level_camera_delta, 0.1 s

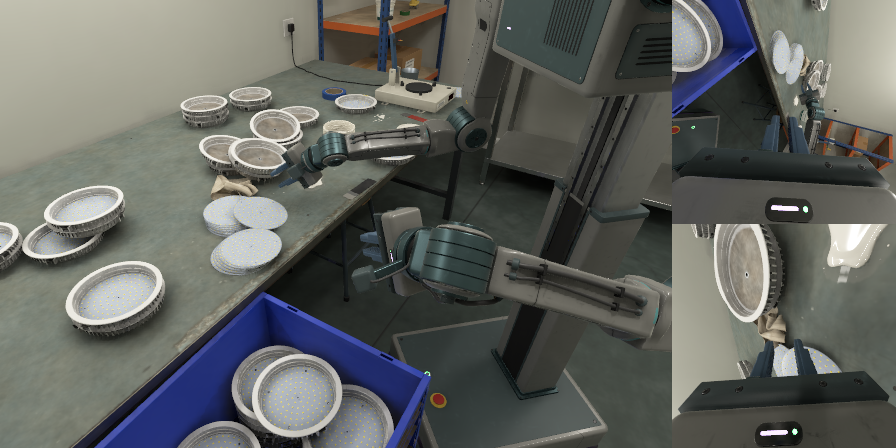R -164 587 1020, -74 59 33, 54 81 -24, 28. L 52 409 503, -39 51 77, -20 -86 47, 12. Camera 1412, 0 59 81, 100 1 0

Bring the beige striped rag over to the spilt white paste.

R453530519499497497500 L499500501500500500500
